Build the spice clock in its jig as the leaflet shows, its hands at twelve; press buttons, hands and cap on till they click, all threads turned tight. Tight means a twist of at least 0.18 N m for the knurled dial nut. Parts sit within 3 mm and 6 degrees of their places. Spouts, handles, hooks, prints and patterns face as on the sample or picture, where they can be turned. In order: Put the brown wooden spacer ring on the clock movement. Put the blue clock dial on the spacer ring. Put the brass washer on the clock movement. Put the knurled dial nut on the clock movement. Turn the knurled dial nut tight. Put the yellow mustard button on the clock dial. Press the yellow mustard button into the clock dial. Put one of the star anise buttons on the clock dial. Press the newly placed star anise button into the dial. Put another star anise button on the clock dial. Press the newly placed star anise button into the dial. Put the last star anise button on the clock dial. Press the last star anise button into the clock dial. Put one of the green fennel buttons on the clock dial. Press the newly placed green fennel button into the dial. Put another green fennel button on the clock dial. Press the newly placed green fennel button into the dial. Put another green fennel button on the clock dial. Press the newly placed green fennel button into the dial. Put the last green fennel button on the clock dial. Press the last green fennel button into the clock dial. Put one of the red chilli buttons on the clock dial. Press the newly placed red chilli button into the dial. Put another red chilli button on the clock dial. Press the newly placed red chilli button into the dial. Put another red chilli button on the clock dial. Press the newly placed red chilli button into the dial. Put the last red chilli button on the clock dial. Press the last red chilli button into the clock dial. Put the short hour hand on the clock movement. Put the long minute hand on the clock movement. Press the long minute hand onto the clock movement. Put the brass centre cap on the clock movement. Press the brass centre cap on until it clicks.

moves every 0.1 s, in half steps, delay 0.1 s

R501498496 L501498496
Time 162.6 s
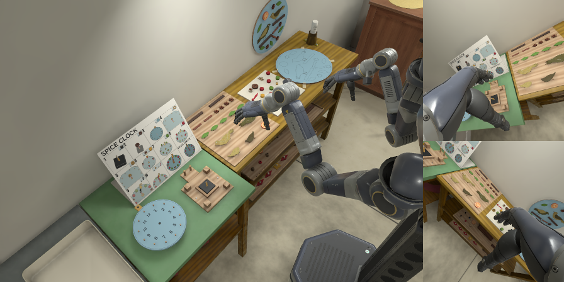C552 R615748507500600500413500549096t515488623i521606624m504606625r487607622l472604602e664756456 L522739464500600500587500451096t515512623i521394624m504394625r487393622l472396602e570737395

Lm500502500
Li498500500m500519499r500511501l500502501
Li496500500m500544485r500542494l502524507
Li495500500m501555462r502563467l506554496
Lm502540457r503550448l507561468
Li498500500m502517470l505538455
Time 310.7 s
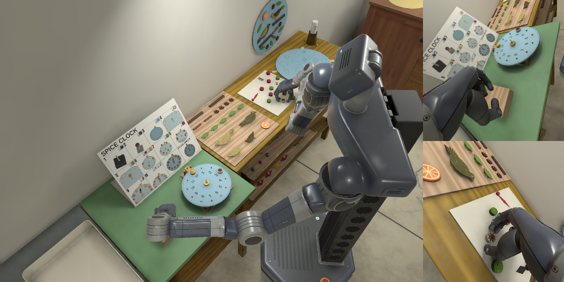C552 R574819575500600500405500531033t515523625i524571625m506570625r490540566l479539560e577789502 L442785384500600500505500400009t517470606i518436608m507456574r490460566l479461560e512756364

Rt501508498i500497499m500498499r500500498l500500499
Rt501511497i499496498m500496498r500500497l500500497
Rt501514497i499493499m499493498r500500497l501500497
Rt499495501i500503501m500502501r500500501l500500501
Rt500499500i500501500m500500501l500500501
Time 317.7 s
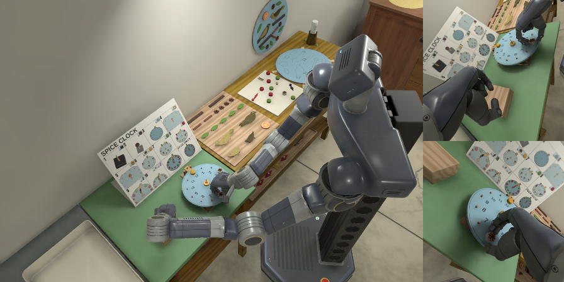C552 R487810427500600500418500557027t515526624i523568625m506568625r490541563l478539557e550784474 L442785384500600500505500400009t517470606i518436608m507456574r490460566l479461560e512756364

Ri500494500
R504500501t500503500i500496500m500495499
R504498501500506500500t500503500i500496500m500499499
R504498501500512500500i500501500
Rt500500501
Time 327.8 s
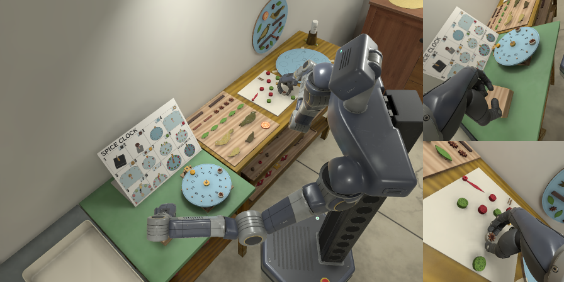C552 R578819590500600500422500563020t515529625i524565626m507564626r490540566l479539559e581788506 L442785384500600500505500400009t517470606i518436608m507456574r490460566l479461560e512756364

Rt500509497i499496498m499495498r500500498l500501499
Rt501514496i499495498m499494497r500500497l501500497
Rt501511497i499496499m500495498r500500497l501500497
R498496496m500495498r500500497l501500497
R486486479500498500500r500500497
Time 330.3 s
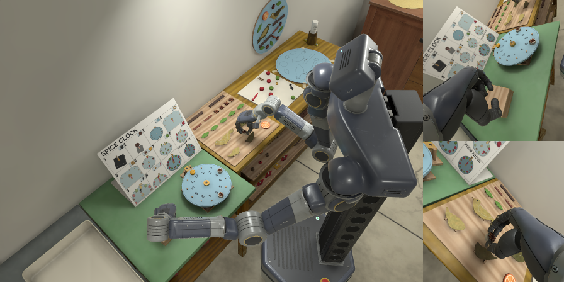C552 R515805507500600500410500544017t515531624i524563625m506562625r490543556l478541551e600791468 L442785384500600500505500400009t517470606i518436608m507456574r490460566l479461560e512756364

R439488416500494500500
R439488416499494501500
R439488416499492501500
R439488416499492501500
R440488417500494500500e407494548
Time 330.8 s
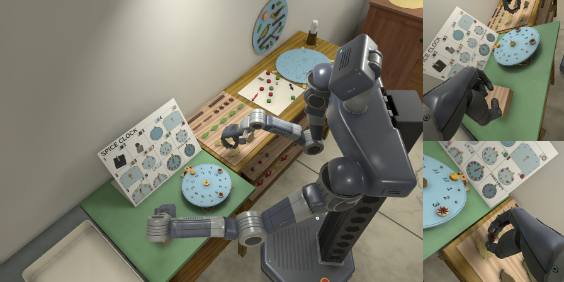C552 R498802484500600500407500538017t515531624i524563625m506562625r490543556l478541551e588793481 L442785384500600500505500400009t517470606i518436608m507456574r490460566l479461560e512756364

R440488417500494500500
R439488419500494500500
R439486416497492500500
R440486415497492500500
R440488415499492501500
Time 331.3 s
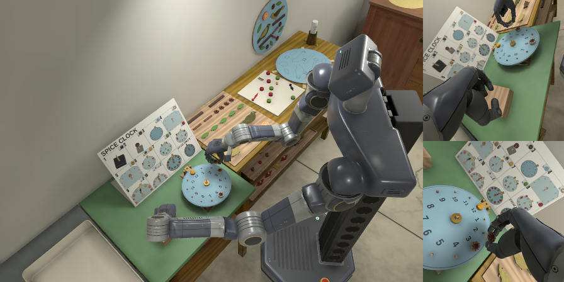C552 R480799461500600501405500532017t515531624i524563625m506562625r490543556l478541551e561789489 L442785384500600500505500400009t517470606i518436608m507456574r490460566l479461560e512756364

R439488416499492501500
R440488417499494501500
R440492417499494501500
R442508422499494501500
R449526431
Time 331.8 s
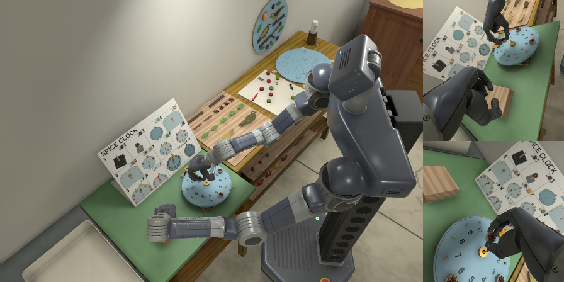C552 R462796437500600501403500526017t515531624i524563625m506562625r490543556l478541551e539778481 L442785384500600500505500400009t517470606i518436608m507456574r490460566l479461560e512756364

R470540459499498501500e481482480
R491546486499498501500
R500532503499498501500
Rt501512497i500495499m500494498l500501500
R503500503t500509498i500496499m500495498
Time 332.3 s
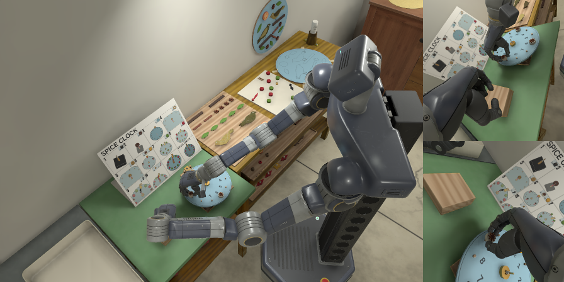C552 R455806427500600500403500523017t515531624i524563625m506562625r490543556l478541551e535774476 L442785384500600500505500400009t517470606i518436608m507456574r490460566l479461560e512756363

hold
hold
hold
R504506501500498500500
R506512500500496500500
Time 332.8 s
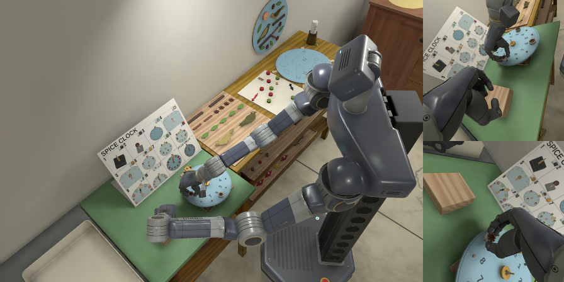C552 R455806427500600500403500523017t515530624i524563625m507562625r490543556l478542551e535774476 L442786384500600500505500400009t517470606i518436608m507456574r490460566l479461560e512756363

R504514501500496500500
R503512503
R501508501
R501506501t501508498i499497499m500496498
Rt500503500i500499500m500499500
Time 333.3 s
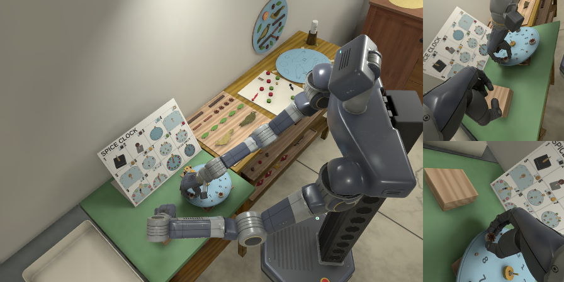C552 R455809427500600500402500521017t515530624i524563625m507562625r490543556l478542551e536775476 L442785384500600500505500400009t517470606i518436608m507456574r490460566l479461560e512756363

Rt500499500i500501500m500501500
Rt500498500i500502500m500502500
Rt500497500i500504500m500503500
Rt500496500i500505500m500504500
Rm500504500r500499502l500499501
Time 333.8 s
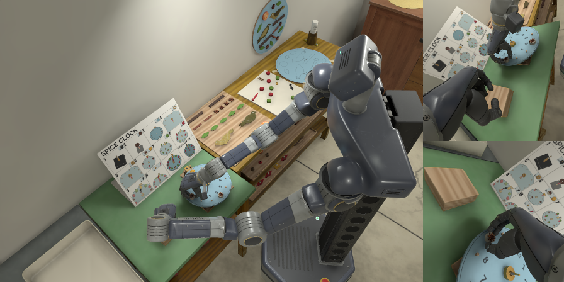C552 R455810427500600500402500521022t515528625i524565625m507565625r490543556l478542551e537775476 L442785384500600500505500400009t517470606i518436608m507456574r490460566l479461560e512756363

Rr500499504l500498503
Rl501498506
Rr500499506l500499504
Rr499500504l500500502
Rr499500503l500500502
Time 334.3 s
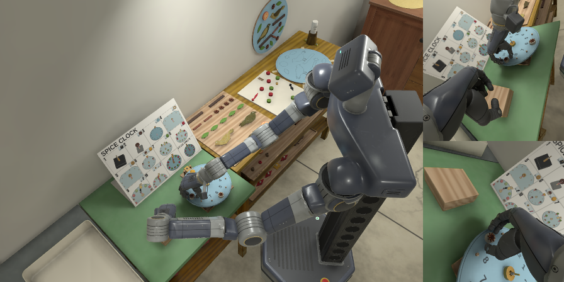C552 R455810427500600500402500521029t515525625i524569625m507569625r490541561l478540556e537775476 L442785384500600500505500400009t517470606i518436608m507456574r490460566l479461560e512756363

Rr500500502
Rt500501500i499500500
Rl501500501
Rr500499501
R504492501l500500501
R504484501r500499501l500499501
R497478503
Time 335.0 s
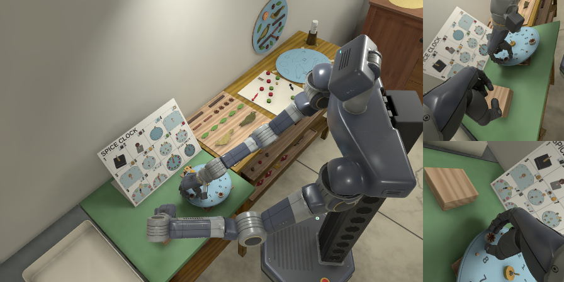C552 R455809427500600500402500521028t515525625i523569625m507569625r490540565l479540558e537775476 L442785384500600500505500400009t517470606i518436608m507456574r490460566l479461560e512756363

R489478503
R479488505
R473500508
R480510506
R494520503
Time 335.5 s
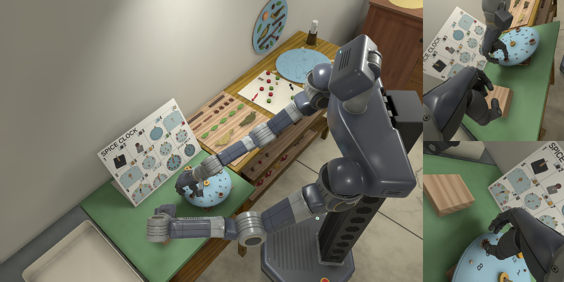C552 R451806428500600500402500521028t515525625i523569625m507569625r490540566l478539559e533772475 L442785384500600500505500400009t517470606i518436608m507456574r490460566l479461560e512756363

R504526501
R506532503
Rt502501500
R503530506
hold
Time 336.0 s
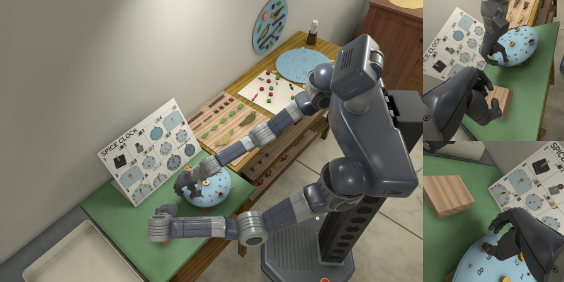C552 R450807428500600499402500520029t513525624i523569625m507569625r490540566l478539559e533772475 L443785384500600500505500400009t517470606i518436608m507456574r490460566l479461560e512756364

Rt503501500
R504526504
R504508504501502501500t503502500
R507488507t504499501i500502500m500502500
R515474522
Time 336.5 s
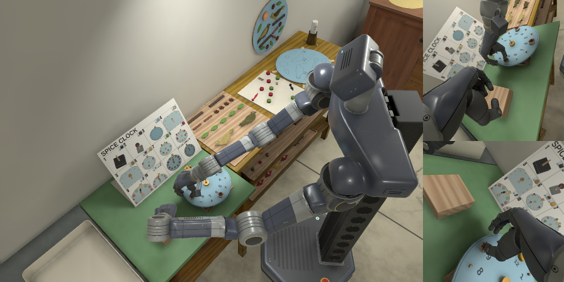C552 R450807428501600499402501521029t514525624i523569625m507569625r490540566l478539559e533772475 L442785384500600500505500400009t517470606i518436608m507456574r490460566l479461560e512756364

R527468541500502503500t500498500
R545478569501504501500t498499500
R554492588500506500500e550538552
R558502597500508500500e561540551
R558506597500508500500
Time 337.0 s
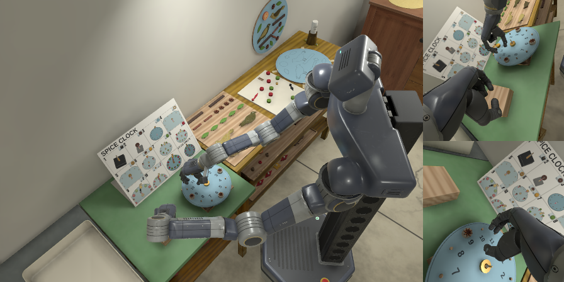C552 R458802442500600500403500524033t515523625i523571625m507571625r490540566l478539559e541779484 L442785384500600500505500400009t517470606i518436608m507456574r490460566l479461560e512757363

R556506595500508500500
R557506594501508499500
R557506594501508499500
R556506595501510499500
R556506595501510499500
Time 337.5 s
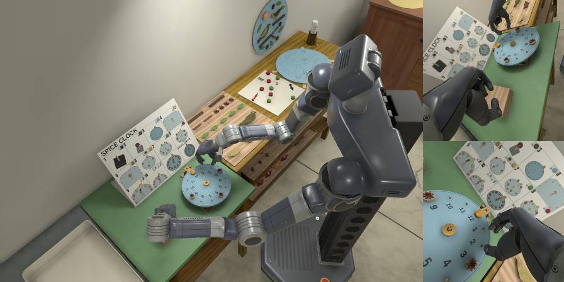C552 R474803468500600499405500531033t515523625i523571625m507571625r490540566l478539559e562789491 L442785384500600500505500400009t517470606i518436608m507456574r490460566l479461560e512756363

R557508594500508500500
R557508594500508500500
R557506594501510499500
R559506593501510499500
R562506592500508500500
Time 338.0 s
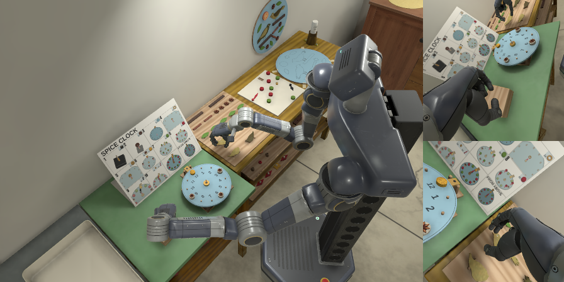C552 R489805494500600500408500540033t515523625i523571625m507571625r490540566l478539559e581793485 L442785384500600500505500400009t517470606i518436608m507456574r490460566l479461560e512756363

R564506589500508500500
R566506588500508500500
R568506585501510499500
R571506585503510500500
R571506585500508500500
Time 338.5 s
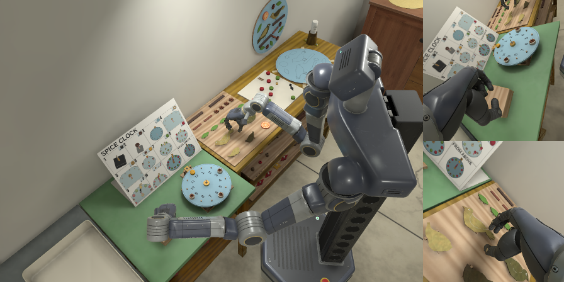C552 R507807519500600499412500547033t515523625i523571625m507571625r490540566l478539559e590793476 L442785384500600500505500400009t517470606i518436608m507456574r490460566l479461560e512756364

R571504585500508500500
R571506585501508499500
R571506582501510499500
R571506582500510500500
R573506583500508500500
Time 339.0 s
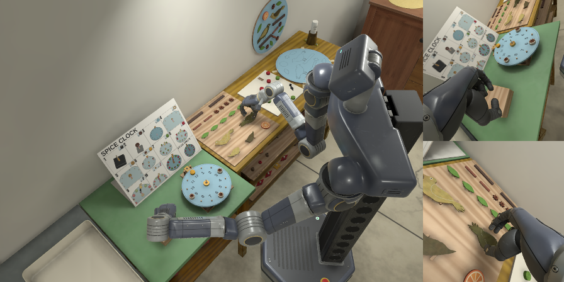C552 R526809542500600500416500555033t515523625i523571625m507571625r490540566l478539559e588793474 L442785384500600500505500400009t517470606i518436608m507456574r490460566l479461560e512756364

R571506585500508500500
R571506582500508500500
R571504582501508499500
R568504579501506499500e494494554
R556504566500504500500
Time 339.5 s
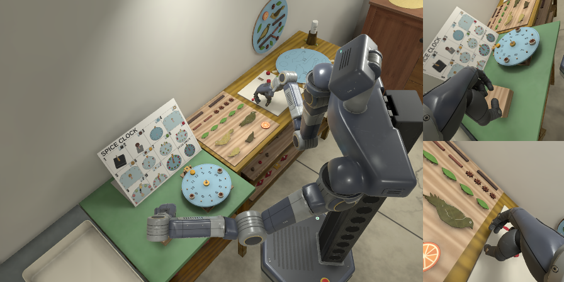C552 R546811565500600499421500561033t515523625i523571625m507571625r490540566l478539559e583793485 L442785384500600500505500400009t517470606i518436608m507456574r490460566l479461560e512756364

R543504548
R522500523
hold
hold
hold
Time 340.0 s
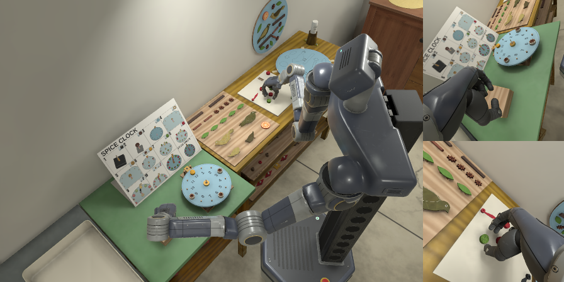C552 R555812577500600499422500562033t515523625i523571625m507571625r490540566l478539559e583792494 L442785384500600500505500400009t517470606i518436608m507456574r490460566l479461560e512756364

hold
hold
R501500499
R500500497
hold
hold
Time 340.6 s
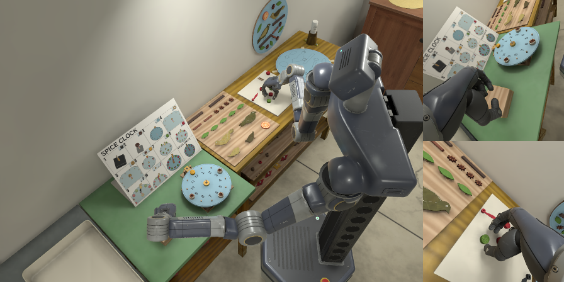C552 R555812576500600499422500562033t515523625i523571625m507571625r490540566l478539559e583792494 L442785384500600500505500400009t517470606i518436608m507456574r490460566l479461560e512756364

hold
R503514500501502501500
R501528501503502500500
R500530500
R501526499
R501518499
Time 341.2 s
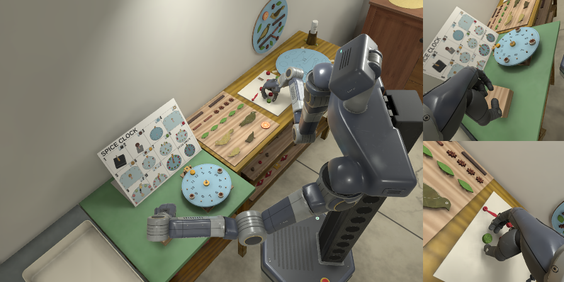C552 R555816576500600501422500563033t515523625i523571625m507571625r490540566l478539559e583792491 L442785384500600500505500400009t517470606i518436608m507456574r490460566l479461560e512756364

R501508499
hold
R503500500
Rt500505500i500496500m500495500
Rt500512500i500489500m500489500
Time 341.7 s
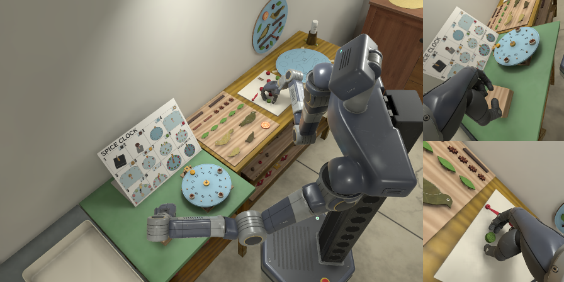C552 R555819576500600501422500563033t515523625i523571625m507571625r490540566l478539559e583792490 L442785384500600500505500400009t517470606i518436608m507456574r490460566l479461560e512756364

Rt500505499i500498499m500498499
Rt501511497i500495498m499496498r500501498l501501498
Rt501515495i499494498m499494497r500500497
Rt501513496i499492498r500500497l501500497
R498496496t500511497i499492498r500500497l500500498
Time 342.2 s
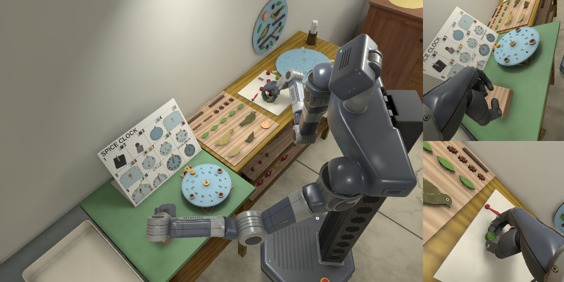C552 R555819576500600501422500563017t515532623i524565625m506564624r490540564l479540557e583792490 L442785384500600500505500400009t517470606i518436608m507456574r490460566l479461560e512756364

R491478483r500500497l500500498
R478462468r500500497l500500498
R458464445r500500497l500501498
R442476424500502500500
R434488415t502512497r500501497l500501498
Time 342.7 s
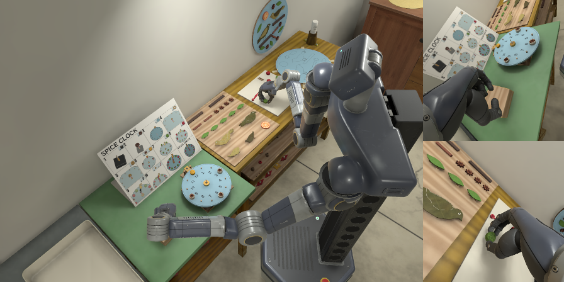C552 R548813567500600501422500563017t515532624i524564625m506563624r490540559l479540554e583793486 L442785384500600500505500400009t517470606i518436608m507456574r490460566l479461560e512756364

R433492413499502501500
R433492413499502501500
R433492413500502500500r499501499l500501498
R434494415500502500500
R434494415499502501500
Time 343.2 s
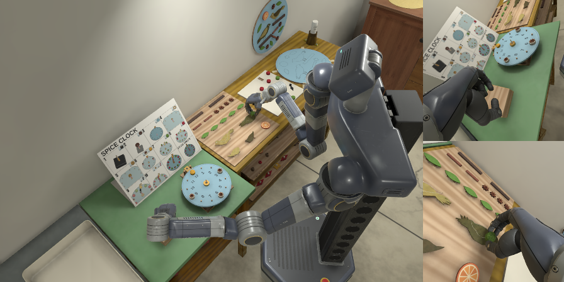C552 R528811543500600501424500565017t515532624i524564625m506563624r490541557l478542551e589793472 L442785384500600500505500400009t517470606i518436608m507456574r490460566l479461560e512756364

R433492413r500502499
R433492413499502501500
R433494416
R433494416500502500500
R434492415500502500500
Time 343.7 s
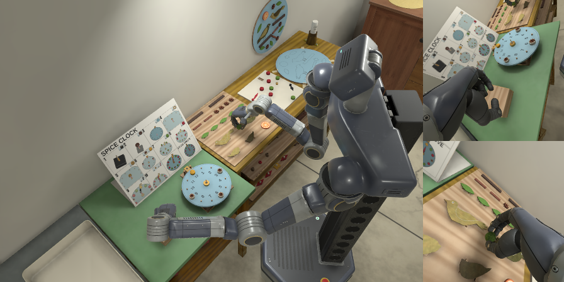C552 R509809520500600500425500566017t515532624i524564625m506563624r490543556l478542551e593792473 L442785384500600500505500400009t517470606i518436608m507456574r490460566l479461560e512756364

R434492415499502501500
R433494413499504501500
R432492415
R433492416e417490554
R434492415497502500500e408484546
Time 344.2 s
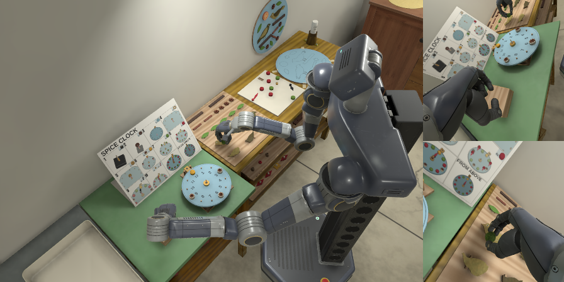C552 R490807496500600501426499568017t515532624i524564625m506563624r490543556l478542550e581793485 L442785384500600500505500400009t517470606i518436608m507456574r490460566l479461560e512756364

R436492416499504499500
R433492413
R434492415
R439494419499502501500
R451498435
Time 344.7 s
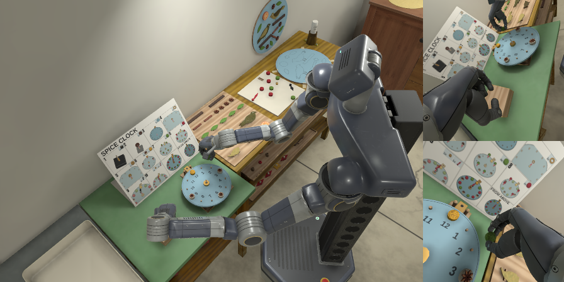C552 R471805472501600501428500569017t515532624i524564625m506563624r490543556l478542550e555786491 L442785384500600500505500400009t517470606i518436608m507456574r490460566l479461560e512756364

R466502455
R484502477
hold
R501500501t500511497m500494498
hold
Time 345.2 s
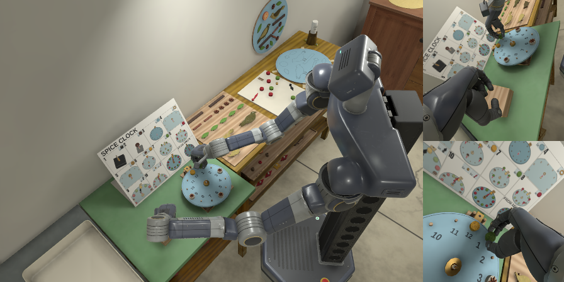C552 R464806464500600500428500570017t515532624i524564625m506563624r490543556l478542550e545781487 L442785384500600500505500400009t517470606i518436608m507456574r490460566l479461560e512756363

hold
R504506501
R504512501
R504512501
R501510501499500501500
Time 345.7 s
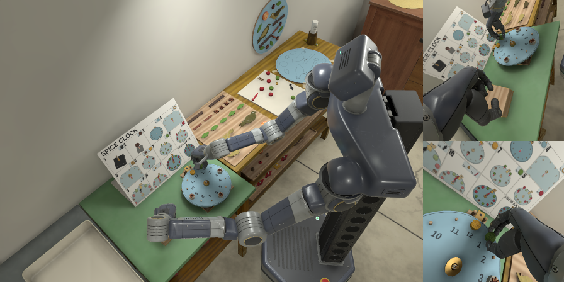C552 R465808464500600500428500570017t515531624i524563625m506563624r490543556l478542550e546782487 L442785384500600500505500400009t517470606i518436608m507456574r490460566l479461560e512756363

R501510501
R503508500t501509497i499496499m500495498
Rt500503499i500499499m500498499
Rt500499500i500501500m500501500
Rt500498500i500502500m500502500
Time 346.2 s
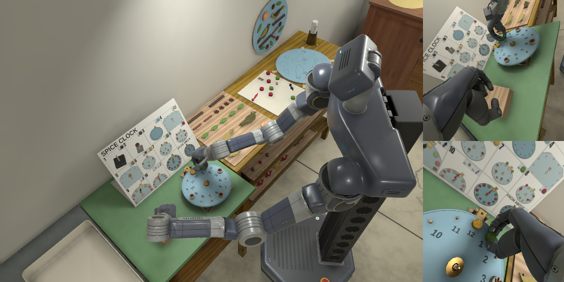C552 R465810464500600500428500570018t514530624i524564624m506563624r490543556l478542550e547782487 L442785384500600500505500400009t517470606i518436608m507456574r490460566l479461560e512756363

Rt500497500i500503500m500503500
Rm500503500
Rt500498500m500502500
Rt500498500r500499502l500499501
R501498501i500501501m500501501r500498506l501498505
R501492501r500498504l501497505
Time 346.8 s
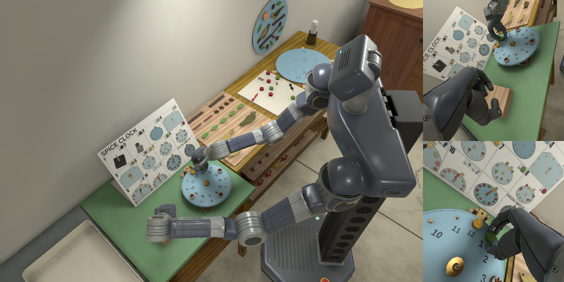C552 R465810464500600500428500570025t514527624i524567624m506567625r490543556l478542551e547783487 L442785384500600500505500400009t517470606i518436608m507456574r490460566l479461560e512756363

R501484501t501499500r500498506l501499506
R499478504r500499505
R493478510l500500503
R484486520r500500502l500500502
R478500523r500500501
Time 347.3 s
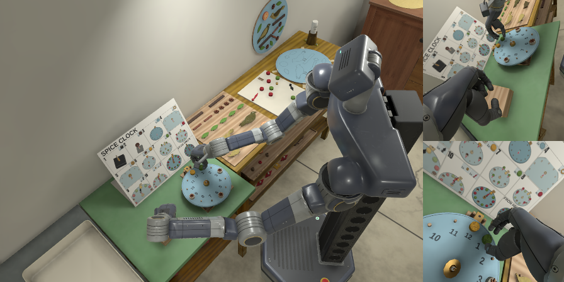C552 R464806465500600500428500570028t515525624i524568625m506568626r490540565l479539558e546781487 L442785384500600500505500400009t517470606i518436608m507456574r490460566l479461560e512756363

R485512516
R496520507
R503524503
R503530503
Rt501501501
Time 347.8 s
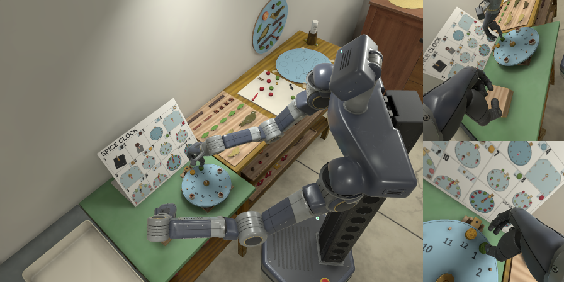C552 R460807468499600499428500569028t514525624i524568625m506568626r490540566l479539559e545781488 L443785384500600500505500400009t517470606i518436608m507456574r490460566l479461560e512756364

R504530504t502501501
hold
hold
R504510504t503502502e500498506
R507492507t504499502i500503500m500503500
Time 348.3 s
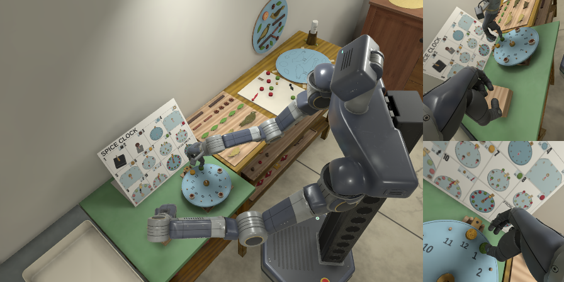C552 R460807468499600498428501569029t513524624i524568625m506568626r490540566l479539559e544780488 L443785384500600500505500400009t517470606i518436608m507456574r490460566l479461560e512756364

R523486522t503498501
R547486538t500498500
R569490555501498501500t499499499
R582498568t498499499
R583504572
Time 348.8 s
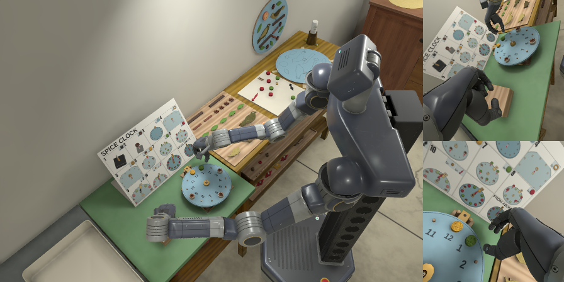C552 R469805476500600500428500569033t516523625i524571625m506571626r490540566l479539559e553785491 L442785384500600500505500400009t517470606i518436608m507456574r490460566l479461560e512756364

R582506573
R582506573501498499500
R581504572
R582504573500498500500
R583504572
